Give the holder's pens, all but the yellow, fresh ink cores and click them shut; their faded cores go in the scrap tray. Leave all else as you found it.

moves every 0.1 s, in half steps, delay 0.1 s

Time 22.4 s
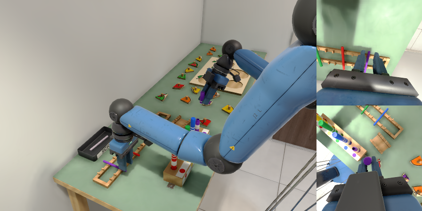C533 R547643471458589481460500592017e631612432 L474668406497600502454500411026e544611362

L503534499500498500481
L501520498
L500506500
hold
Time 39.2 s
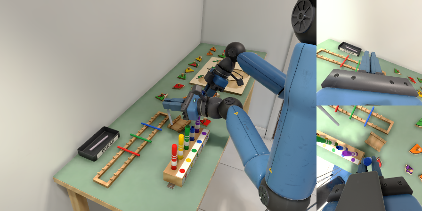C533 R547644472454589493485500599018e634613429 L504627441410520538533477592007e571617340

L381554488513450456500
L383556489514454454500
L386556488515456452500
L388556488518458449500
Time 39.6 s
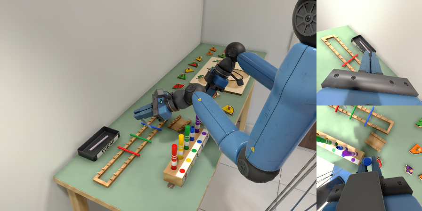C533 R547644472454589493485500599018e634613429 L478639439413548508488464592007e563615362

L389554489520460448500
L390554487525464445500
L394554489532466445500
L405550488539468450500
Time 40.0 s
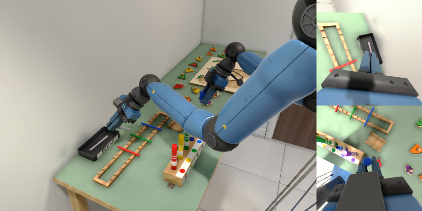C533 R547644472454589493485500599018e634613429 L453651436438578495448463577007e542605378

L422544488540472459500
L445540487535480472500
L467534491527486484500
L489522496513492492500
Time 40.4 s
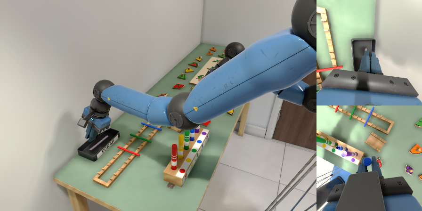C533 R547644472454589493485500599018e634613429 L436661434464593509423465553007e521592381

L498506499
hold
hold
L500518500500496500500
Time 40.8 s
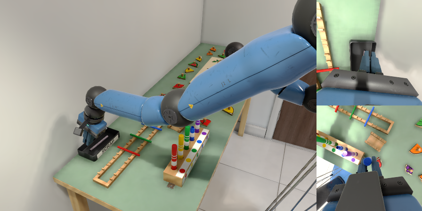C533 R547644472454589493485500599018e634613429 L434664433467593514420465548007e518590381

L500538500500494500500
L500542500500494500500
L500536500500494500511
L500520500
